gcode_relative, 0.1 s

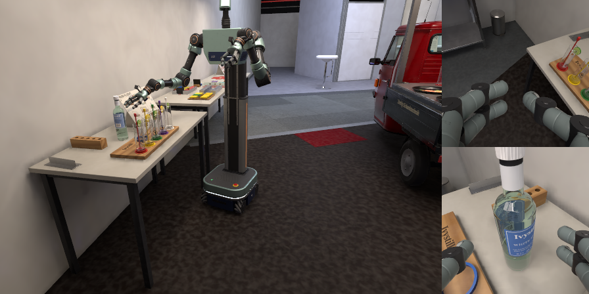R 673 -429 1017, 83 -26 -50, -30 -95 0, 89, tips 0 -54 146, 12 53 147, -12 52 146. L 583 260 1298, 75 -18 -64, -23 -97 0, 16, tips 0 17 145, 12 -16 147, -12 -16 147. Base. Camera 1959 962 1430, -81 -44 -38, -47 88 -2

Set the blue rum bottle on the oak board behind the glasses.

T1 G91 G1 X11.7 Y-4.4 Z-7.3 A0.0 B0.0 C0.0 S89.8
